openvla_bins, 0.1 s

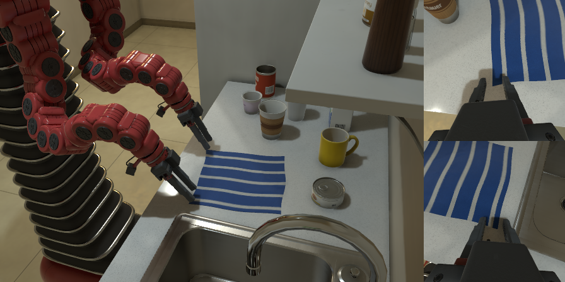R -57 137 1097, 58 68 45, -7 59 -81, 33. L -15 2 1277, 48 75 46, -15 59 -79, 32. Camera 1703, -4 -81 -59

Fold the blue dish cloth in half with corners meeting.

129 132 129 129 128 129 106 129 132 131 128 128 128 102
